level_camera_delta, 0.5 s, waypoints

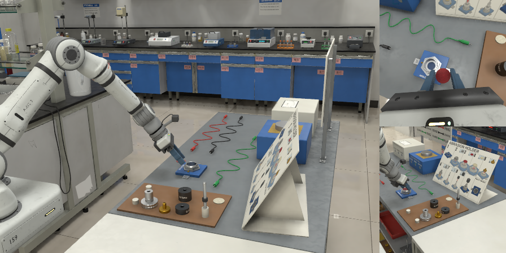R -54 604 1407, 59 81 2, 3 0 -100, 37. Base. Camera 677, -1 32 95, 100 4 0

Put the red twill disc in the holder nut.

R504503505501500500498 B500500500
